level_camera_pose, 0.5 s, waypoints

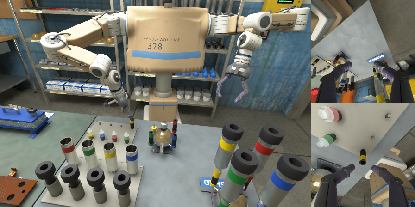R -115 523 702, 32 94 12, -34 0 94, 40, tips 0 -28 146, 0 28 146. L 326 357 622, -21 94 -28, 79 0 -61, 54, tips 0 36 146, 0 -35 147. Base. Camera 1357, 1 54 84, 100 -3 0
R471631426532594512466500594040t500500500i500500500 L581589406479594472579500439054t500500500i500500500 B500500500

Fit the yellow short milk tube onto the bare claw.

R472633425532594512465500594040 L582589406479594472579500439054t500501500
